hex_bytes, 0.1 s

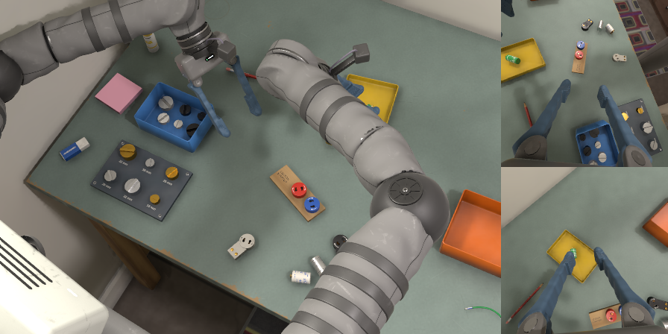R 87 1098 703, 52 82 25, 44 -1 -90, 40. L -146 1102 688, 34 82 -47, -81 0 -59, 57. Camera 1238, -10 88 46, 99 11 0

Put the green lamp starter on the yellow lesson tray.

done
